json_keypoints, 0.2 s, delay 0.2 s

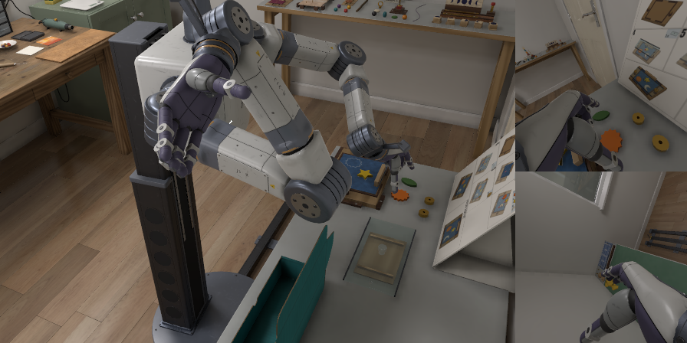R 301 -533 644, 66 -75 5, -62 -58 -53, 96, tips 15 -12 123, 21 106 124, 4 106 125, -13 107 122, -28 104 102. L 549 221 73, 36 0 -93, -32 -94 -13, 70, tips 16 11 123, 16 -104 124, 6 -43 74, -10 -40 66, -21 -39 60. Base. Camera 524 -985 940, -27 76 -59, 95 31 -3
{"right": {"points": [221.7, -443.5, 638.4, 336.8, -499.8, 675.0, 265.1, -567.1, 613.6], "thumb": [15.0, -12.0, 123.1], "index": [21.1, 105.6, 124.2], "middle": [3.9, 106.3, 125.3], "ring": [-12.5, 106.7, 121.6], "little": [-28.1, 104.4, 102.2]}, "left": {"points": [506.2, 220.7, 184.9, 534.9, 178.7, 67.3, 563.8, 263.1, 78.6], "thumb": [16.5, 11.2, 123.4], "index": [15.6, -104.0, 124.3], "middle": [6.3, -43.3, 74.3], "ring": [-9.6, -40.5, 65.7], "little": [-21.1, -39.3, 59.7]}, "base": [0.0, 0.0, 0.000]}

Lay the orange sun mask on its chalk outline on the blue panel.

{"left": {"points": [509.2, 221.1, 180.0, 537.8, 188.9, 63.0, 560.0, 252.9, 70.6], "thumb": [14.9, -4.1, 124.1], "index": [15.5, -90.5, 124.8], "middle": [6.3, -43.3, 73.7], "ring": [-9.6, -40.4, 65.7], "little": [-20.9, -39.5, 59.7]}, "base": [-0.1, -0.2, 0.000]}
